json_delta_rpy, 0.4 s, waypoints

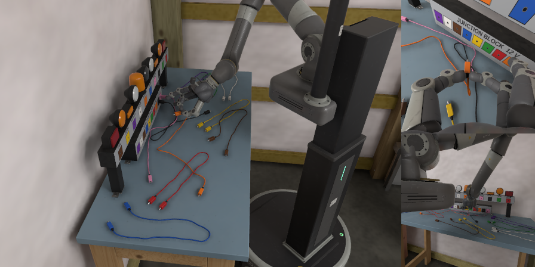R 450 379 931, 24 74 -63, 97 -22 11, 5, tips 0 -17 159, 30 95 176, 0 12 160, -30 95 176. Base. Camera -620 1118 1778, 63 -50 -60, -62 -78 0

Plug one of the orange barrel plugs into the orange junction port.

{"arm": {"position": {"x": 91.0, "y": -13.2, "z": -19.6}, "rotation": {"roll": -0.4, "pitch": 0.0, "yaw": -26.3}, "grip": 0.00, "thumb": {"thumb_x": 0.0, "thumb_y": 10.2, "thumb_z": -6.3}, "index": {"index_x": 0.0, "index_y": -0.3, "index_z": 0.1}, "middle": {"middle_x": 0.0, "middle_y": -14.6, "middle_z": -8.6}}}
